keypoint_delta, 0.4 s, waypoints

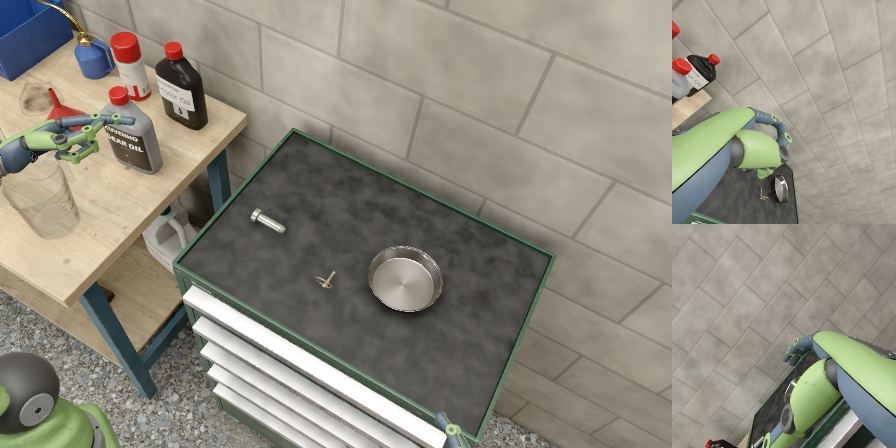R 135 775 185, -40 11 91, 91 -6 40, 118, tips 15 -28 141, 23 110 144, 6 110 144. L -318 701 591, 95 1 -31, -31 -12 -94, 0, tips 37 -93 107, 30 -122 143, 5 -30 70. Camera 1031, 6 82 57, 100 -7 0

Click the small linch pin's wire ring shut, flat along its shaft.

L509505502498501497499502497t498501500i499503501m500499498
